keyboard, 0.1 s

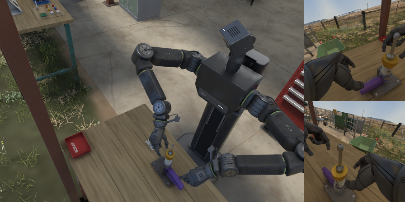R 141 951 569, 39 87 -30, -60 0 -80, 25, tips 15 15 104, 13 69 105, 5 36 62, -8 33 55, -18 33 50. L 238 946 451, -25 88 40, 84 0 54, 30, tips 13 -10 105, 12 -69 106, 5 -36 62, -8 -34 56, -18 -33 50. Base. Camera 1930, 7 73 68, 100 -9 0

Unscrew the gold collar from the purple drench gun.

R> d5 s2 z4
